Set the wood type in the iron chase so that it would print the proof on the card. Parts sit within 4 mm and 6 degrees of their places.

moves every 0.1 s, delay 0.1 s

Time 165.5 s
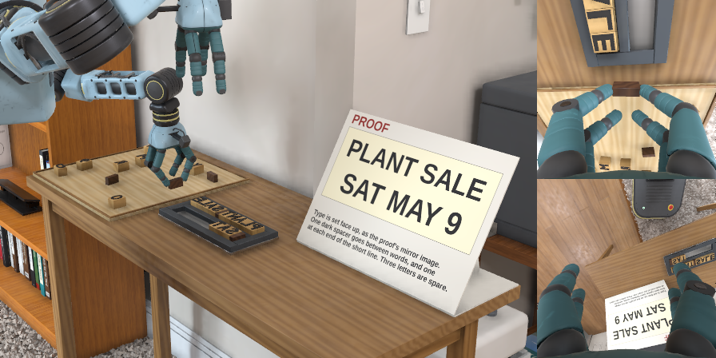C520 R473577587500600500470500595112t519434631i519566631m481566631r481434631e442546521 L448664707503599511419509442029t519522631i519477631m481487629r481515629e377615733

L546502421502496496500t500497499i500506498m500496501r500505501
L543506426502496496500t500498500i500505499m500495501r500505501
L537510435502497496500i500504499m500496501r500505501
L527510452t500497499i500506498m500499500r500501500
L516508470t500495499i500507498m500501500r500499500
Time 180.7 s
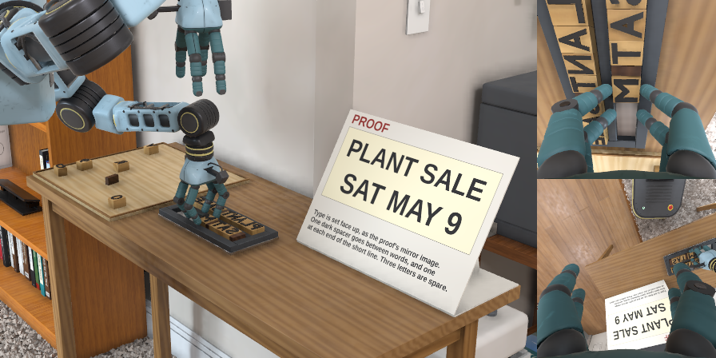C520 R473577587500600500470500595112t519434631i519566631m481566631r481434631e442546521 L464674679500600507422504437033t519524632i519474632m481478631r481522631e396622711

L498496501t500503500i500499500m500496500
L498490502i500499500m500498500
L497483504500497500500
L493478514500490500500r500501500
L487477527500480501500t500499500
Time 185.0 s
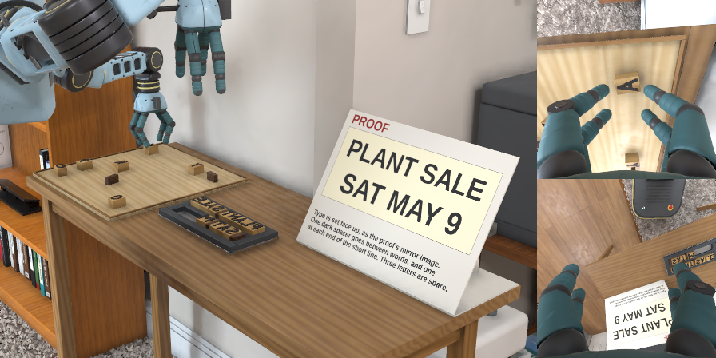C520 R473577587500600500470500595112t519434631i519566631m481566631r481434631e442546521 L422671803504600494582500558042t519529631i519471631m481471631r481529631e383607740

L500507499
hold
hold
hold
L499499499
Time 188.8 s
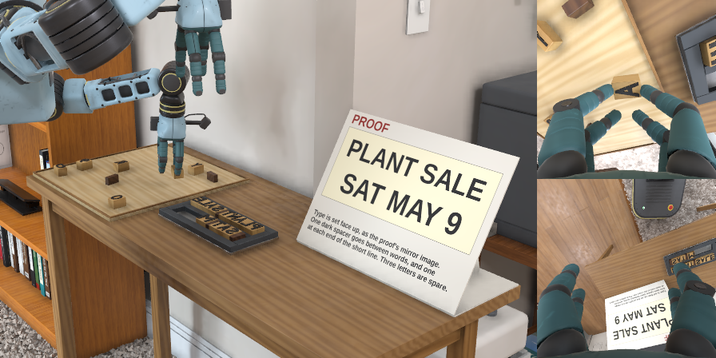C520 R473577587500600500470500595112t519434631i519566631m481566631r481434631e442546521 L443664724491599512501512401030t519524631i519477631m481485629r481516629e374620726

L527501427502561499500t500495499i500508498m500501500r500501500
L528503428502560499500m500501500
L527506432501556498500
L524508440501550499500
L518508455500537498500m500499500
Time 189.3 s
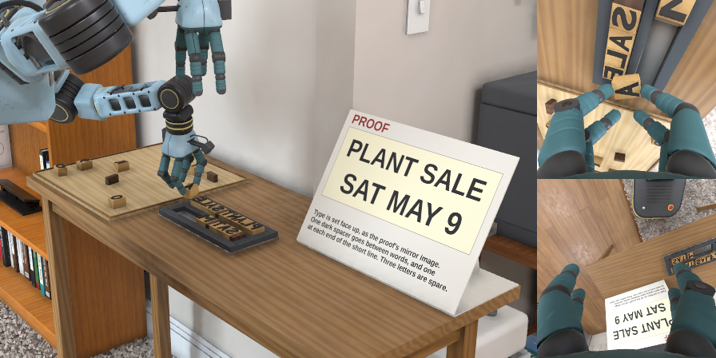C520 R473577587500600500470500595112t519434631i519566631m481566631r481434631e442546521 L453665699502598517435514425030t519524631i519477631m481485629r481517630e384621722

L511507471500525499500
L505504485i500507498
L502502493
hold
Li500509498m500501500r500499500
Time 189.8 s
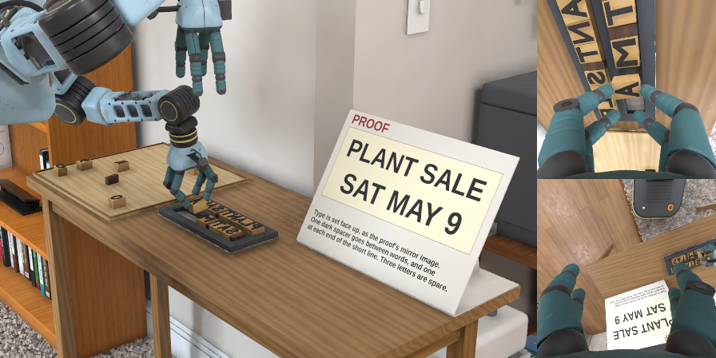C520 R473577587500600500470500595112t519434631i519566631m481566631r481434631e442546521 L459667687508598516414515451030t519523631i519477631m481484629r481517629e390621719

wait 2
Li500508498
Lr500501500
L499500502t500496499i500507498m500499500
Lr500502500
Lm500498500
Lm500499500
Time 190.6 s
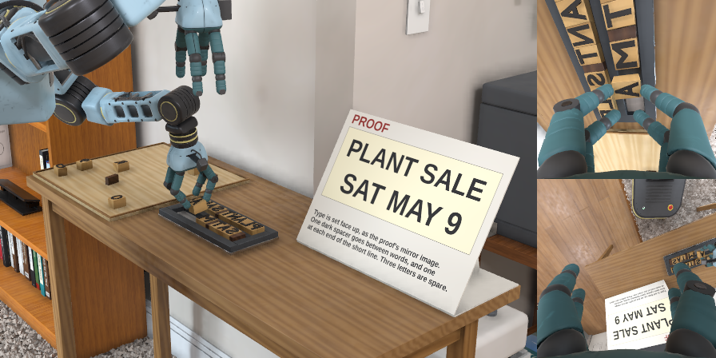C520 R473577587500600500470500595112t519434631i519566631m481566631r481434631e442546521 L459667687509598516414515452030t519524631i519477631m481484629r481517629e390621719

Lt500495499i500509498m500501500r500498500
Lt500494498i500510497m500503499r500497499
Li500511497r500496499
Lt500494499i500510497r500498500
L499502500500499499500
L500508498501497499500
L500512497501496498500t500495499i500509498m500499501r500501500
L500513498i500507498m500498501r500502500
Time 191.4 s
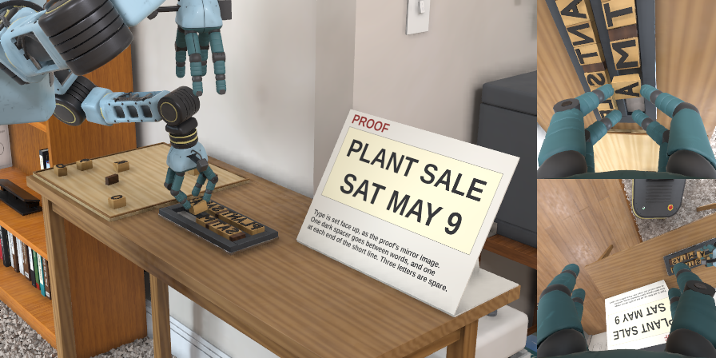C520 R473577587500600500470500595112t519434631i519566631m481566631r481434631e442546521 L459669687509598516415516451030t519524631i519477631m481486629r481515629e390621718

L498510498t500496499i500506498m500497501r500503501
L496507498i500506499m500497501r500503501
L497505498498500502500t500497500i500506499r500503501e502499501
L499506500494500507500
L502506502493500509500t500496499i500507498r500501500
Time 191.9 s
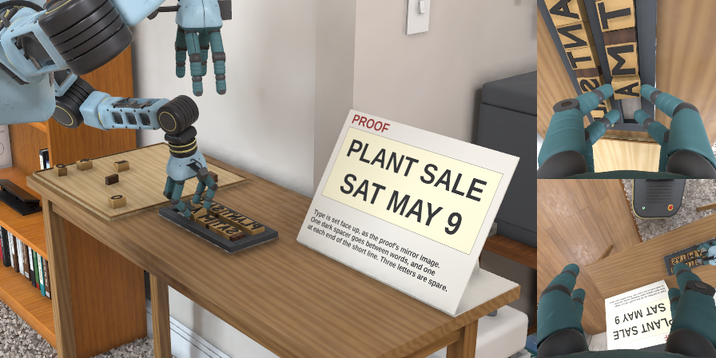C520 R473577587500600500470500595112t519434631i519566631m481566631r481434631e442546521 L458672686509598517416517449031t519524631i519477632m481483630r481518630e389622718

L504505501494500507500t500497499i500506498
L503503499t500498499m500499500r500501500
Li500505498m500498500r500502500
Lt500497499i500506499m500500499r500499500
Lt500494499i500509498m500504499r500496499
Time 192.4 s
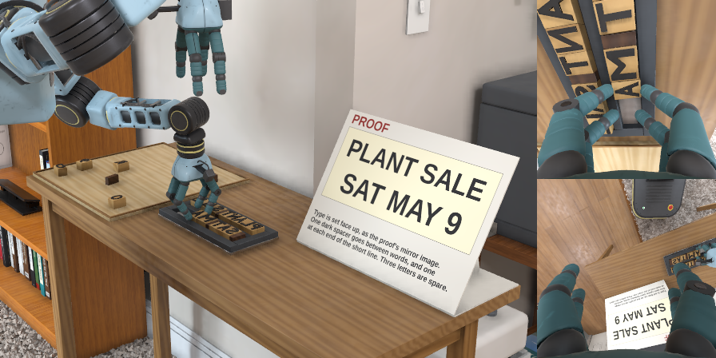C520 R473577587500600500470500595112t519434631i519566631m481566631r481434631e442546521 L460674686501599510415506448031t519524631i519477631m481482630r481520630e392621717

Lt500493498i500512497m500507498r500493498
Lt500492498i500513496
Lt500493498i500511497m500503499r500497499
Lt500497499i500506498m500499500r500501500
L499500501499500499500t500501500i500499500m500497501r500503501
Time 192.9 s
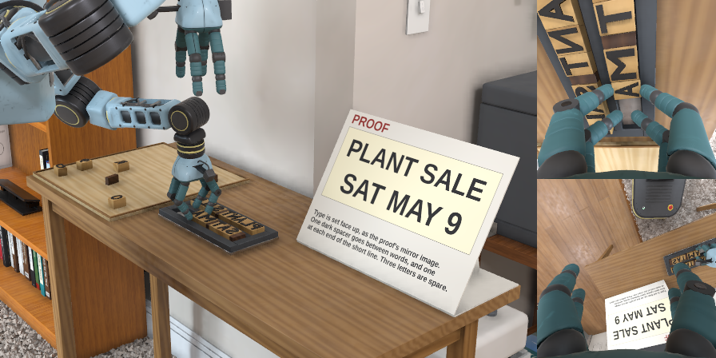C520 R473577587500600500470500595112t519434631i519566631m481566631r481434631e442546521 L460674685501599510415506448030t519523631i519477631m481488628r481514629e392621717

L499500501498500499500t500502500i500498500m500495501r500505501
L499500501497500498500t500504500i500496500m500494501r500506501
L499499501497500498500t500504500i500496500m500495500r500505500
L499498500t500502500i500497500m500496500
L499493501m500493501r500506501
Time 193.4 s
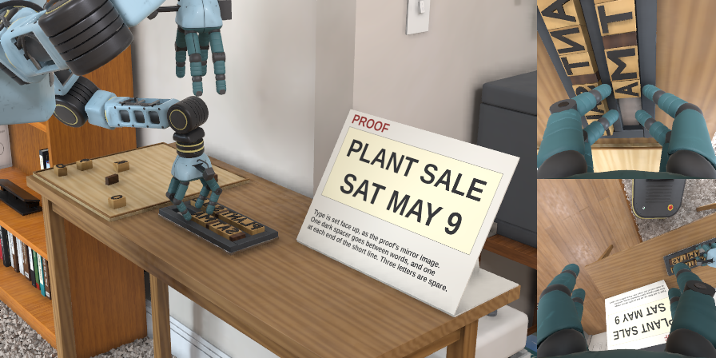C520 R473577587500600500470500595112t519434631i519566631m481566631r481434631e442546521 L460674686503600507415507448038t519528631i519473631m481481629r481520629e391621718

L499487502m500493501r500506501
L498480509m500494501
L497477520500498501500m500496501r500503501
L495479537500497501500r500502501
L493486555500495502500
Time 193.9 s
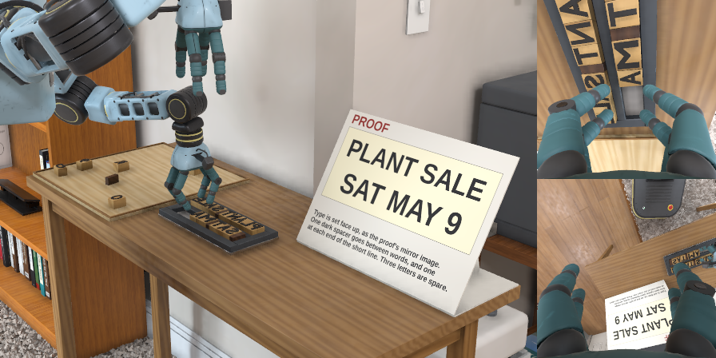C520 R473577587500600500470500595112t519434631i519566631m481566631r481434631e442546521 L459668689503600507415506447039t519528631i519472631m481474631r481526631e390620720

L492493570500494502500
L491498579500493502500
L491499583500493502500m500499500
L490499584500493502500
L490499585500493502500
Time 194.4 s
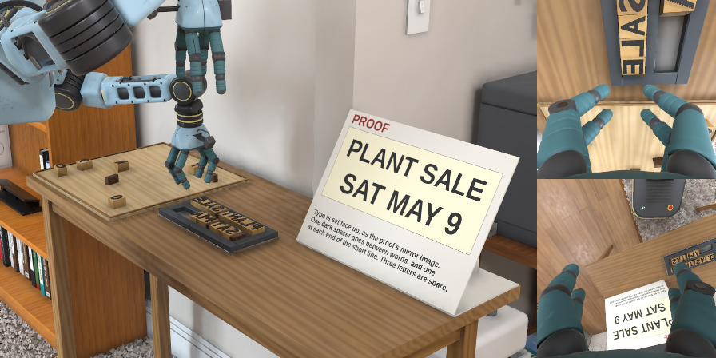C520 R473577587500600500470500595112t519434631i519566631m481566631r481434631e442546521 L456666719500600506420504440039t519528631i519472631m481473631r481527631e381614733

L490499585500492502500
L490499585500492502500
L491501584500492502500
L491504580500493502500
L491509573500494501500
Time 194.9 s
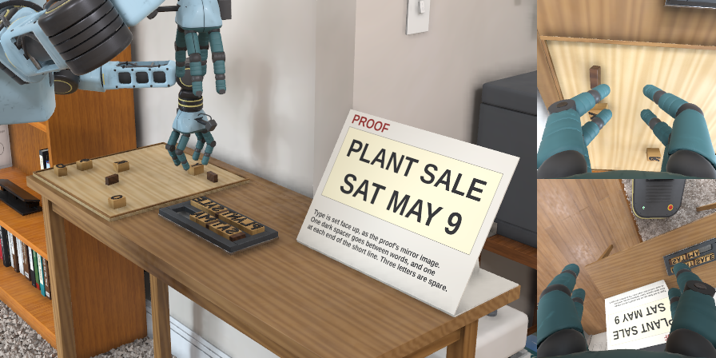C520 R473577587500600500470500595112t519434631i519566631m481566631r481434631e442546521 L452666752496600505427500432039t519528631i519472631m481472631r481527631e378607741

L492510559500495501500
L494509541
L496506523501498500500
L498504510
hold
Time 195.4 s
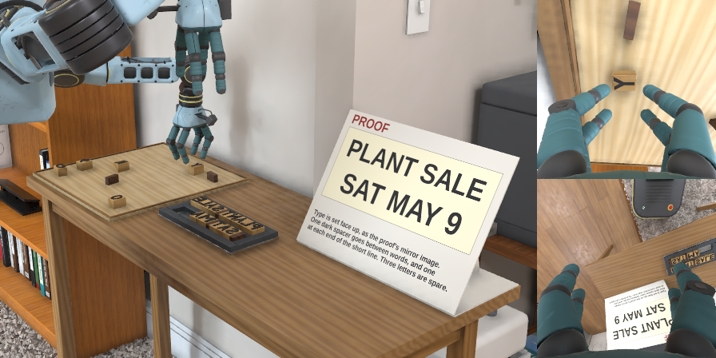C520 R473577587500600500470500595112t519434631i519566631m481566631r481434631e442546521 L450670768495600504430499428039t519528631i519472631m481472631r481527631e381605742

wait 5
L499499499
hold
L500499499
hold
hold
hold
L500506499t500502500i500498500m500498500r500502500
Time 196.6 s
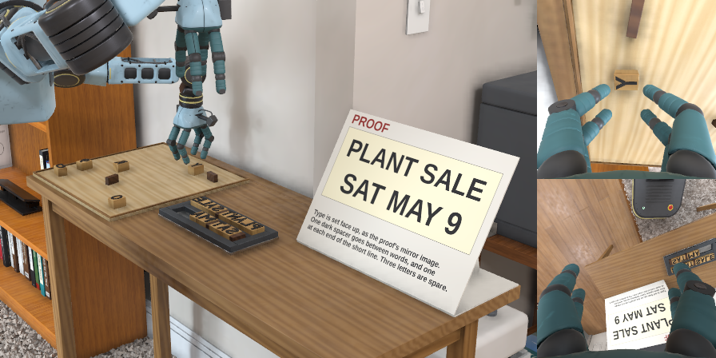C520 R473577587500600500470500595112t519434631i519566631m481566631r481434631e442546521 L450670768495600505430500428039t519528631i519472631m481472631r481527631e381605742

L500512498
L500514498
L500512499
L499507499
hold
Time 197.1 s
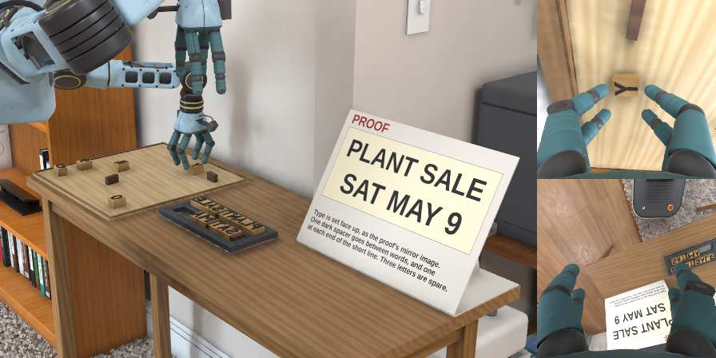C520 R473577587500600500470500595112t519434631i519566631m481566631r481434631e442546521 L451674768495600505430500428043t519529631i519471631m481471631r481529631e382606741

hold
L499500500
hold
hold
Lt500496500i500505500m500504500r500495500
hold
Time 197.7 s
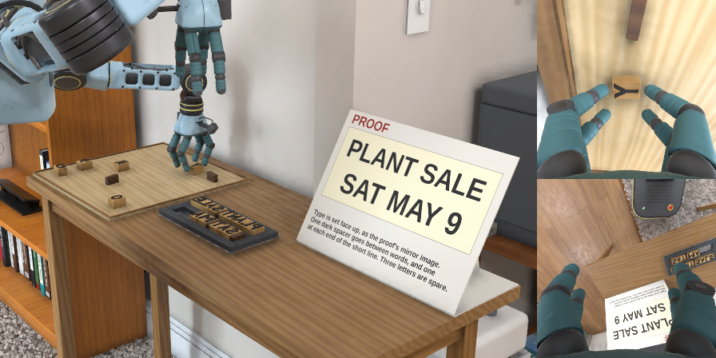C520 R473577587500600500470500595112t519434631i519566631m481566631r481434631e442546521 L451675768495600505430500428041t519529631i519471631m481471631r481528631e382606741

Lt500496500i500505500m500505500r500495500
Lt500496500i500505500m500504500r500496500
Lt500499500i500503500m500502500r500498500
Lt500496499i500508498m500506499r500493498
Lt500493498i500512496m500511497r500488496
Lt500491498i500513496m500512497r500488496
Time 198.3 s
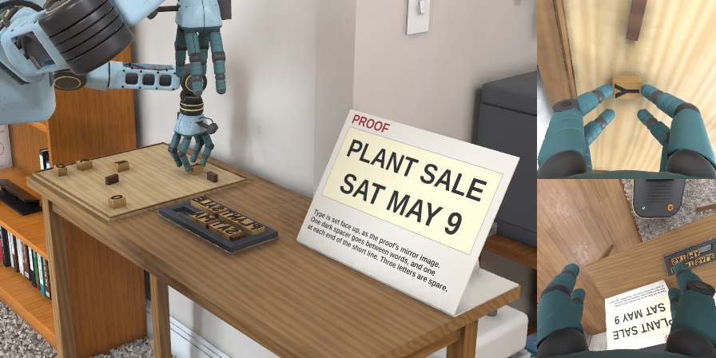C520 R473577587500600500470500595112t519434631i519566631m481566631r481434631e442546521 L451675768495600505430500428031t519524631i519477631m481477631r481522631e382606741

Lt500491498i500513496m500510497r500490497
Lt500491498
L499498499t500492498i500512497m500501500r500499500
L499493499t500494499i500510498m500497501r500503502
L499486498t500495499i500508498m500495502r500505502e498494505
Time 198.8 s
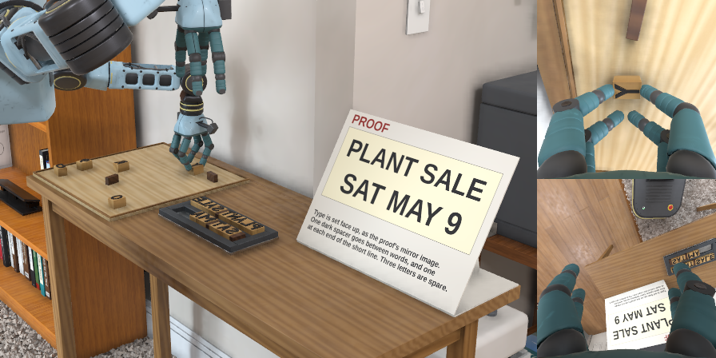C520 R473577587500600500470500595112t519434631i519566631m481566631r481434631e442546521 L451675768495600505430500428029t519523630i519478631m481489627r481509627e382606741

L500475492t500496499i500507498m500494502r500506502
L500468481501501499500t500497500i500505499m500494502r500505502
L501472460502502498500r500505501
L501481439502503497500r500503501
L502491420503503497500i500505499
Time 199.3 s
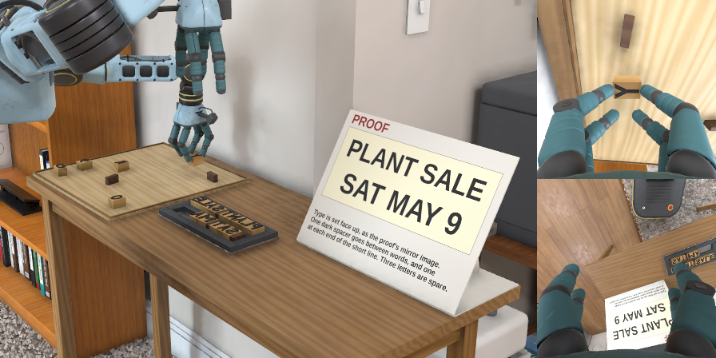C520 R473577587500600500470500595112t519434631i519566631m481566631r481434631e442546521 L451665761496600507429502429030t519524631i519477631m481482630r481517630e377605743

L502496408503504497500t500497499
L503499401503504496500i500504499m500499500
L502500399503504496500r500501500
L502501399503504496500
L502502401503504496500t500496499i500506498m500501499r500499499
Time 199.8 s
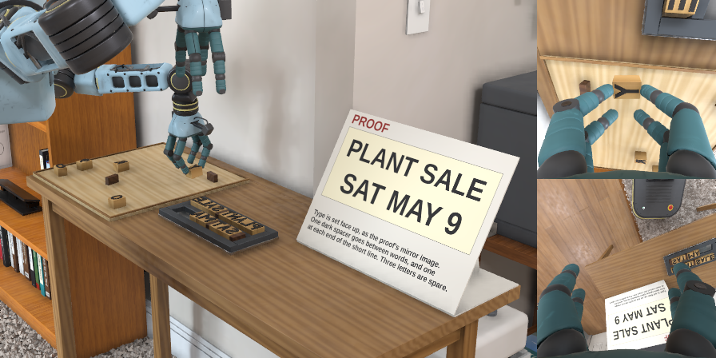C520 R473577587500600500470500595112t519434631i519566631m481566631r481434631e442546521 L453664726502599512426509433030t519524631i519477631m481481630r481518630e378613735

L503505408502504496500i500508498m500502499r500497499
L502508418502504496500t500495499m500503499
L502508439501503497500t500494498i500510497m500504499r500496499e515513474
L500506461i500509498
L500503480500501498500t500495499m500502500r500498500
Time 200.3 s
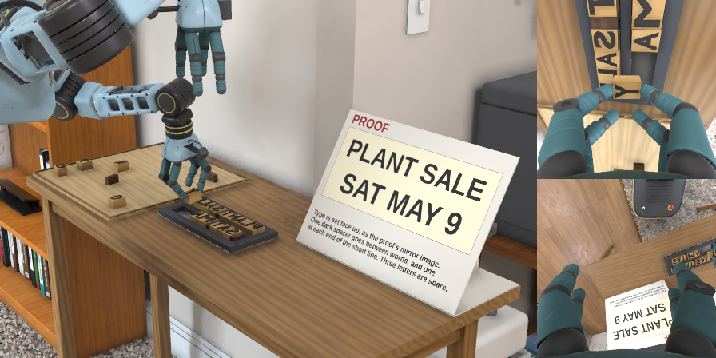C520 R473577587500600500470500595112t519434631i519566631m481566631r481434631e442546521 L454666696506599515424515437030t519523631i519477631m481483629r481515629e384620724

Li500508498m500500501
L499500497499501499500r500501500
Lt500496499i500507498m500498500r500502500
Lt500497500i500505499m500497501r500503501
Lm500496500r500504501
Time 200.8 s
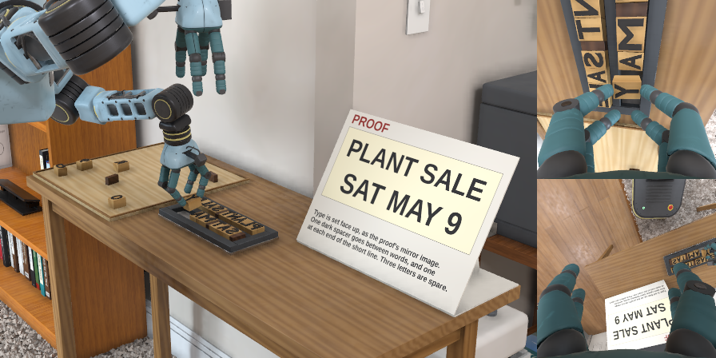C520 R473577587500600500470500595112t519434631i519566631m481566631r481434631e442546521 L455667691508599515423516438030t519523631i519477631m481484630r481515629e385621722

L499500501
Lt500497499i500504499m500498500
hold
L498501502
Lt500496499i500506499m500501500r500499500
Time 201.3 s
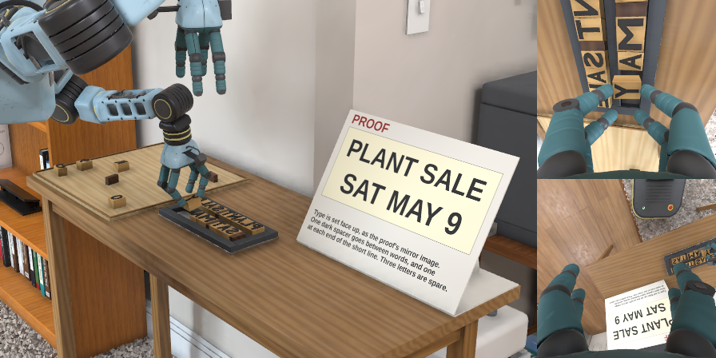C520 R473577587500600500470500595112t519434631i519566631m481566631r481434631e442546521 L455667691508599515423516438030t519524631i519477631m481481630r481518630e385621722

Lt500495499i500508498m500503500r500497500
Lt500494499i500509498m500504499r500496499
hold
Lt500496499i500507498m500501500r500499500
Lt500497499i500506499m500498501r500502501
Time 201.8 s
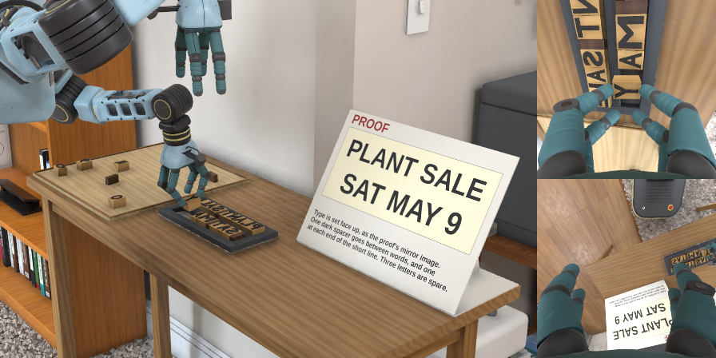C520 R473577587500600500470500595112t519434631i519566631m481566631r481434631e442546521 L454668691508599515423516438030t519523631i519477631m481483630r481515630e384621722

L500502500t500498499i500504499m500496501r500504501
L501507498m500496501r500504501
L501511498500499500500t500498500
L500512498t500497500i500506499m500499500r500500499
L498510498t500495499i500508498m500503499r500497499
L496507497500500500500
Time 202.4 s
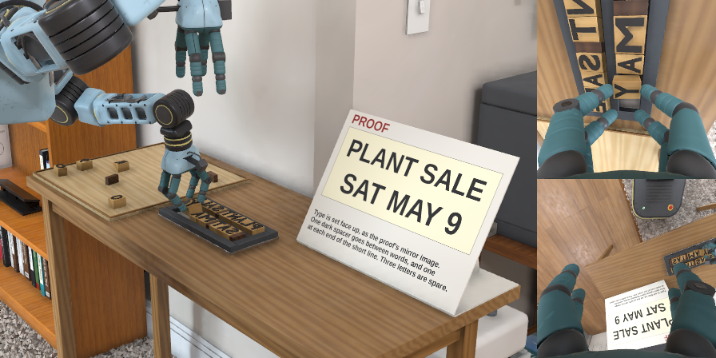C520 R473577587500600500470500595112t519434631i519566631m481566631r481434631e442546521 L455671691508599515423515438030t519524631i519477631m481480630r481518630e385621721

L497505498498500502500
L499506500495500507500t500496499i500506498m500501500r500500501
L502506502493500508500t500497499m500499500
L504505500494500507500i500505499m500498501r500502501
Lt500498500m500497501r500502500
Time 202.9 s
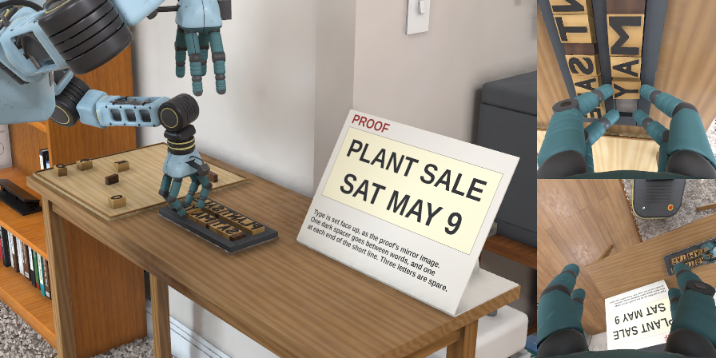C520 R473577587500600500470500595112t519434631i519566631m481566631r481434631e442546521 L455674690501600509423507437030t519523631i519477631m481482630r481517630e386621720

hold
Lm500499500
L500499500t500497499
hold
hold
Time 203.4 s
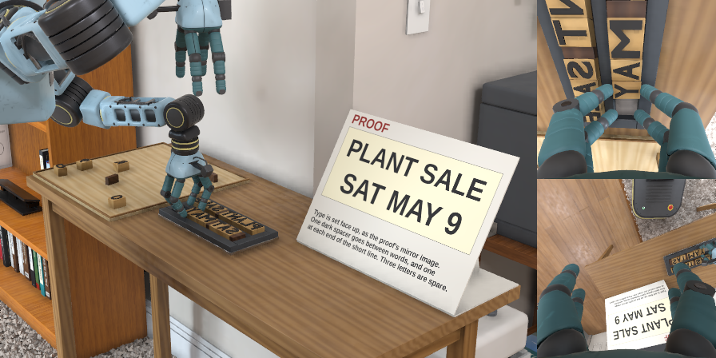C520 R473577587500600500470500595112t519434631i519566631m481566631r481434631e442546521 L455674690499600508423505437030t519523631i519477631m481480630r481518630e387621719

Lr500499500
Lt500496499i500507498m500502499r500498499
Li500508498m500503499r500497499
L500499499
Lt500495499
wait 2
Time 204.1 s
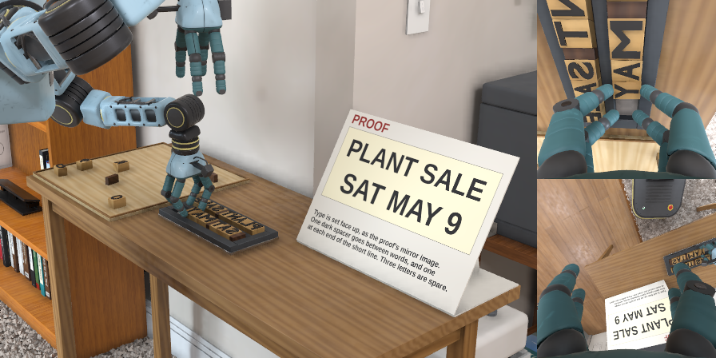C520 R473577587500600500470500595112t519434631i519566631m481566631r481434631e442546521 L456674690499600508423505437030t519523631i519477631m481483629r481515629e387621719

L499500500499500499500t500497499i500505499
Lt500499500i500502500
L499500501498500498500t500501500i500499500m500499500r500501500
L499500501497501498500t500503500i500497500m500496500r500504500
L499498501t500505500i500496500m500495500r500505500
L498496501
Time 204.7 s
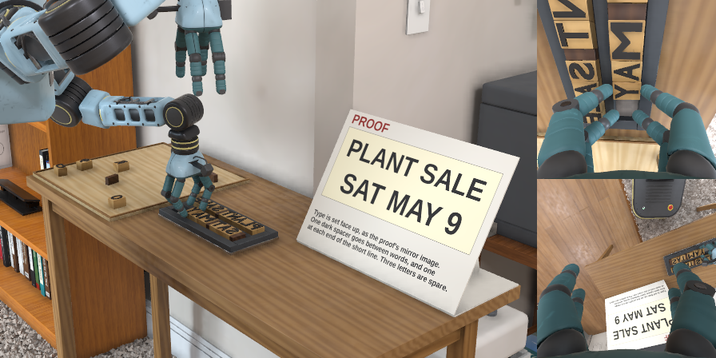C520 R473577587500600500470500595112t519434631i519566631m481566631r481434631e442546521 L456674690501600507423505437033t518525631i519475632m481482629r481516629e386621720

L498490501t500501500m500495501r500507501
L496484503500499500500m500495501r500507501
L488479512m500495501
L477477524500497500500r500504501
L462483541500496501500
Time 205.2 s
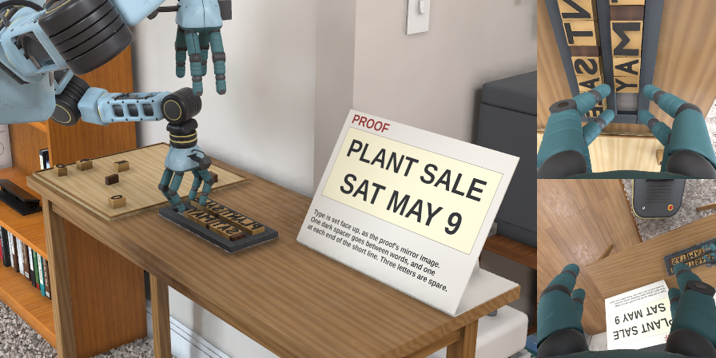C520 R473577587500600500470500595112t519434631i519566631m481566631r481434631e442546521 L455670690502600505422505437039t518528631i519473632m481475630r481525630e385621721

L449490555500495502500
L439496566500494502500m500499501
L434499572500493503500
L432499574500493503500e431443547
L432499573501493503500
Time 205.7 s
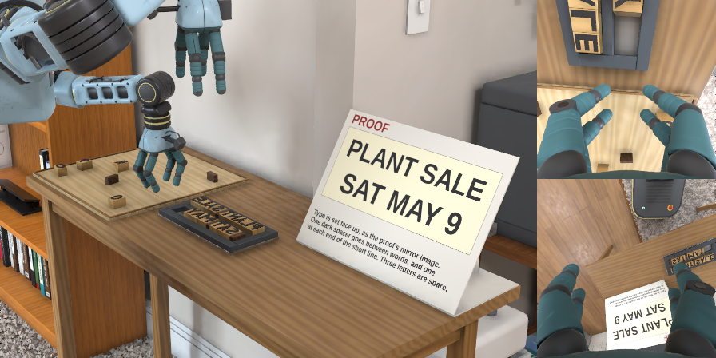C520 R473577587500600500470500595112t519434631i519566631m481566631r481434631e442546521 L434666713500600504428503431039t518527631i519472632m481473631r481527631e359609739

L434500571501494503500
L439501566501495503500e451431522
L444504561500496503500e454454503
L448508556500495503500e455478487
L456510546e463493482
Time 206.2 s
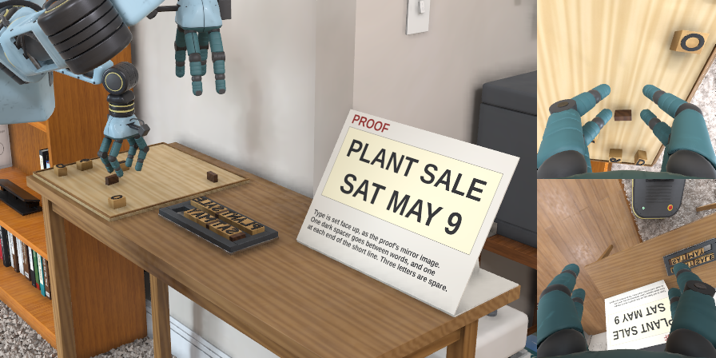C520 R473577587500600500470500595112t519434631i519566631m481566631r481434631e442546521 L411667737497600504433501426039t518527631i519472632m481473631r481527631e342587747

L467509534e474500484
L479506520502498502500e485504489
Le493504494
L495502503501499501500
hold
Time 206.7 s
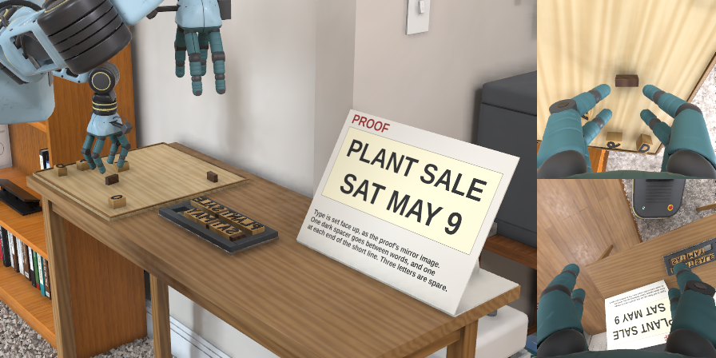C520 R473577587500600500470500595112t519434631i519566631m481566631r481434631e442546522 L400669750495600504436500423039t518527631i519472632m481473631r481527631e332586742

hold
hold
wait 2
L500507499t500502500i500498500m500498500r500503500
L500513498
L501516498
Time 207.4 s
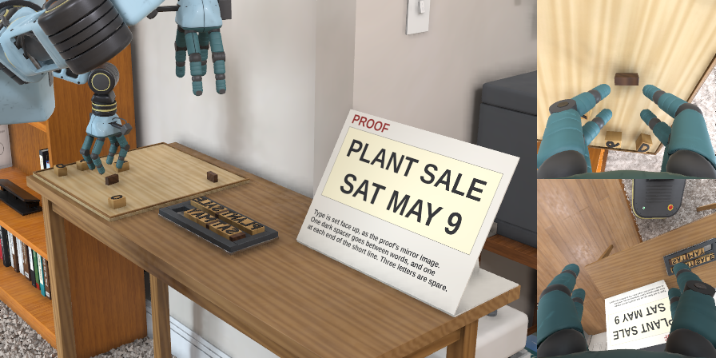C520 R473577587500600500470500595112t519434631i519566631m481566631r481434631e442546522 L399670750494600504436500423039t518528631i519472632m481472631r481527631e332587742

L500514498r500501500
hold
hold
hold
hold
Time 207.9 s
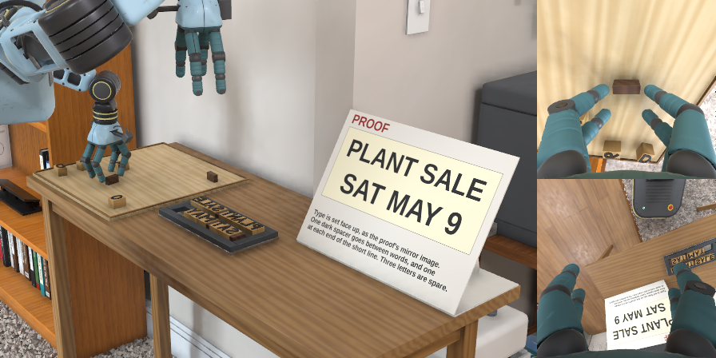C520 R473577587500600500470500595112t519434631i519566631m481566631r481434631e442546521 L400675749494600504436500423042t518529631i519471632m481471631r481529631e333588742

hold
Lt500495500i500506500m500505500r500495500
hold
Lt500495500i500506500m500506500
Lt500496500m500504500r500495500
Lt500497499i500506498m500505498r500496499
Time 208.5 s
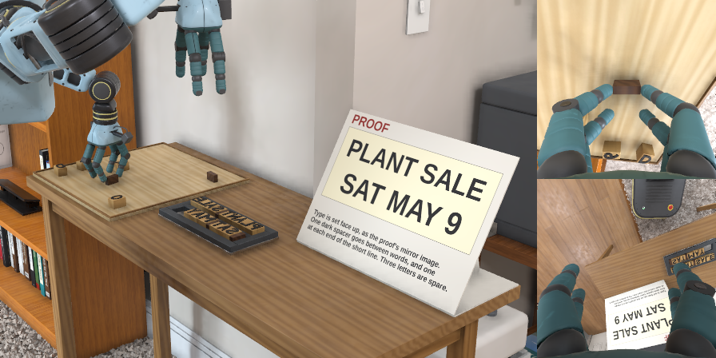C520 R473577587500600500470500595112t519434631i519566631m481566631r481434631e442546522 L399675749494600504436500423032t518524631i519476632m481476631r481525631e333588742

Lt500494498i500511497m500509497r500492498
Lt500492497i500515495m500512496r500489496
Lt500492498
Lt500491498i500515496m500507498r500493498
L499493500t500492498i500513496m500502500r500497500
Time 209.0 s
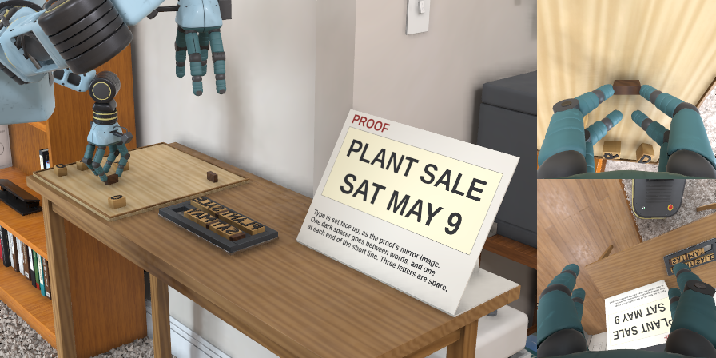C520 R473577587500600500470500595112t519434631i519566631m481566631r481434631e442546522 L400675749494600504436500423029t518523630i519478631m481488628r481514627e333588742

L500485499t500493499i500512497m500499501r500500501
L505474494t500494499i500510498m500497502r500503502
L512467485501501499500t500495499i500508498m500495502r500505502
L527471470502503498500t500496500i500506499m500494502r500506502e514500509
L541480455503505497500t500497499i500505498m500494501r500506501e533506516
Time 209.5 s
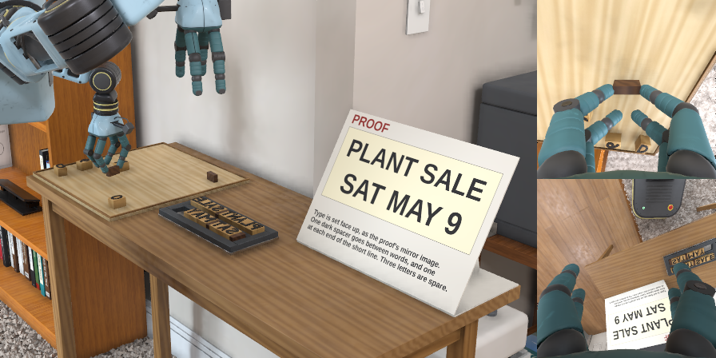C520 R473577587500600500470500595112t519434631i519566631m481566631r481434631e442546522 L402668747495600505436500423029t518523631i519477631m481486629r481515629e332587742

L552490443503506497500t500498500i500504499m500495501r500505501e548523514
L558496436504506497500m500496501r500504501e555545501
L562498432504507496500t500497499i500505499m500499500r500501500e559563483
L566499428503508495500t500495498i500507498m500502499r500498499
L568499426503509494500
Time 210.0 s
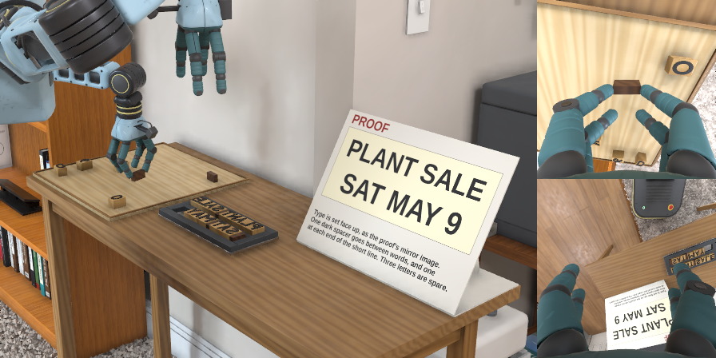C520 R473577587500600500470500595112t519434631i519566631m481566631r481434631e442546522 L424665723499599511430507429030t518523631i519477631m481481630r481520630e353604742

L568500426503509494500t500495499i500509498m500504499r500497499
L563504431503508495500t500493499i500512497m500505499r500495499
L555507439503507495500m500505499r500495499
L539508455t500493498
L525507471501504497500t500494498i500509497m500499500r500501500
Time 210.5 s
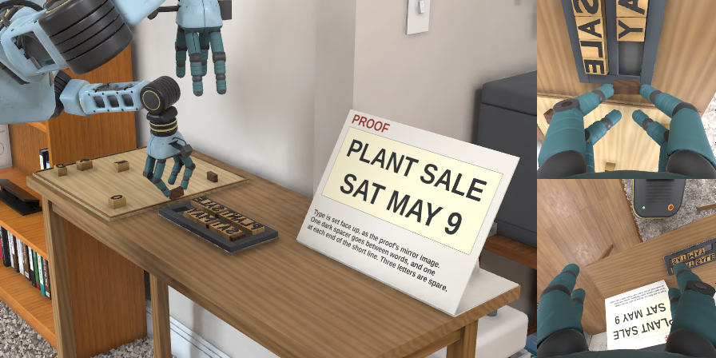C520 R473577587500600500470500595112t519434631i519566631m481566631r481434631e442546521 L448667698506599515424514437029t518523631i519478631m481487629r481514629e378620726

L512504485t500496499i500507498m500497501r500503501
Lt500497499i500506498m500495501r500505501
Lt500498500i500505499m500495501r500505501
L499501500500500499500
Lt500495499i500508498m500501500r500499500
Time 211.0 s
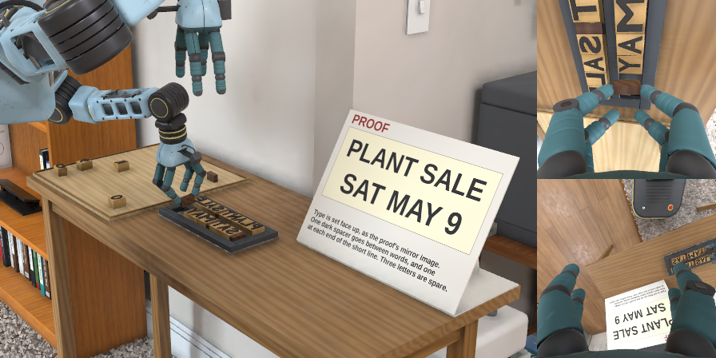C520 R473577587500600500470500595112t519434631i519566631m481566631r481434631e442546521 L452668694507599515423515438030t518524631i519477631m481482630r481519630e381621723

Lt500493498i500510497m500504499r500496499
Lm500505499
L500505500
L501510499499500501500i500509498m500501500r500499500
L501513498t500495499i500508498m500499500r500501500
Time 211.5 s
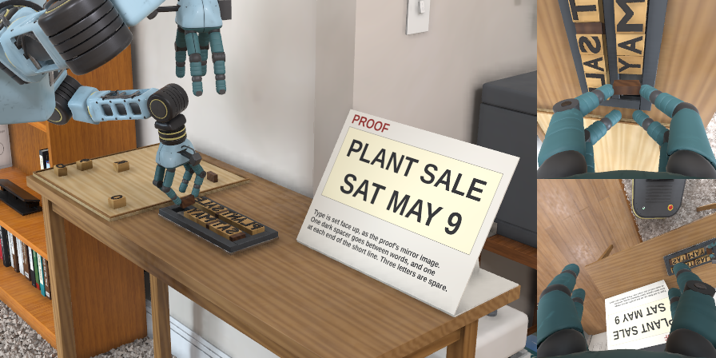C520 R473577587500600500470500595112t519434631i519566631m481566631r481434631e442546521 L452669694508599515423515438029t518523631i519477631m481486629r481516629e380621723

L501512499t500496499i500507498m500498501r500502501
L498509498i500507499m500497501r500503501
L496506497499499500500i500506499m500497501
L497505499496499504500
L500505501493500508500t500497499
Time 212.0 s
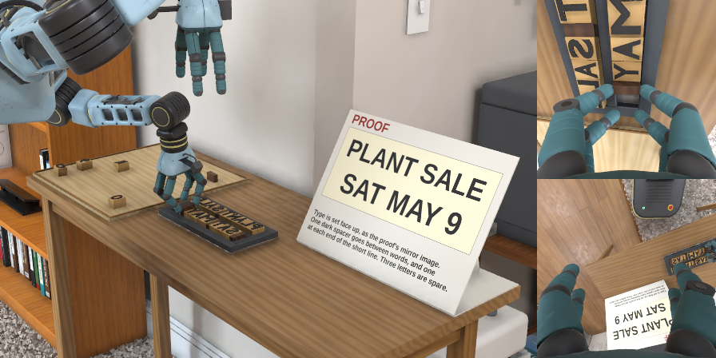C520 R473577587500600500470500595112t519434631i519566631m481566631r481434631e442546521 L452673693506599514423514438030t518523631i519477632m481483630r481518630e381622722

L503504501494500508500
L504502499i500508498
L503501498498500502500t500496500i500509498m500501500r500499500
Lt500495499i500509497m500502499r500498499
hold
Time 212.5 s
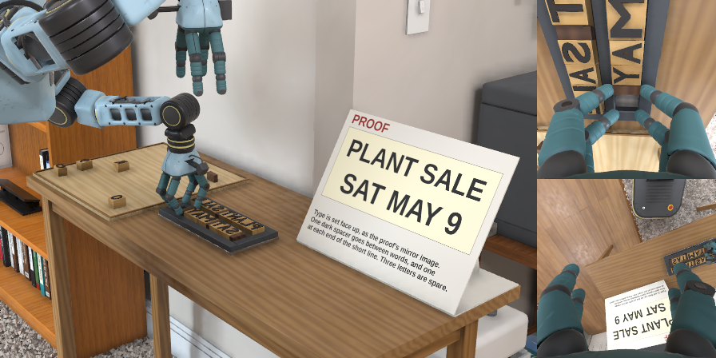C520 R473577587500600500470500595112t519434631i519566631m481566631r481434631e442546521 L453674693499600508422504437030t518523631i519477632m481483630r481518630e383622720

Li500508498m500501500r500499500
Lt500496499i500507498m500499500r500501500
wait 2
L499499500499500499500t500497499i500505499
Lt500499500i500501500
L499500501498500498500t500501500i500499500m500499500r500501500
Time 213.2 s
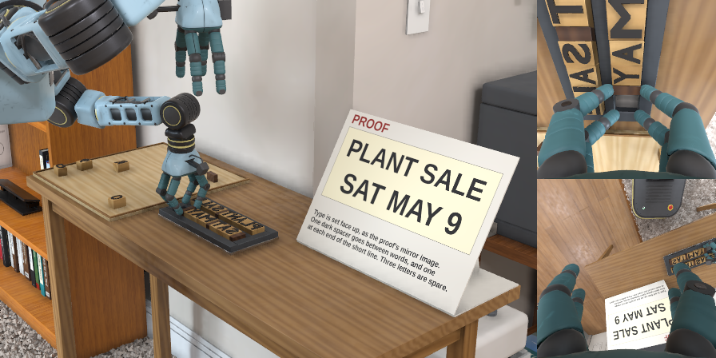C520 R473577587500600500470500595112t519434631i519566631m481566631r481434631e442546521 L453674693499600507422504437030t518524631i519477631m481483629r481518629e383622720

L499500501497500498500t500503500i500497500m500497500r500503500
L499499501t500504500i500496500m500496500r500504500
L499496501
L498490501t500501500m500494501r500505501
L496483503
